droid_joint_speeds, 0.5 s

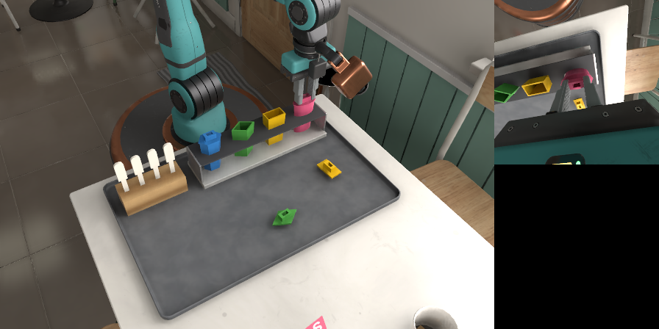R joints -9 -15 125 0 70 15, 482 70 119, 1 0 -100, 9 100 0, 25. Camera 1082 -497 770, -56 38 -73, 57 82 -2

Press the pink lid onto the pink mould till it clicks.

[0.00, -0.01, -0.03, 0.00, 0.03, 0.00, 0.63]
